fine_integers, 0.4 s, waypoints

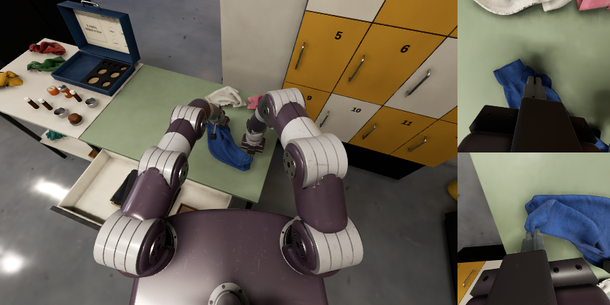R 483 -106 184, 0 0 -100, 26 97 0, 3. L 660 35 179, 40 -12 -91, -38 -92 -5, 3. Base. Head 0 60. Camera 11 0 1025, 50 0 -87, 0 -100 0
48315,-10618,18444,4129,31095,-9,343,65989,3544,17921,29725,-6019,6589,309,0,0,0,-21,10480

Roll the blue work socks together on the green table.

48332,-10542,18433,4151,31088,-37,0,63591,4348,22217,29845,-7442,5543,305,-14,1,0,-25,10479
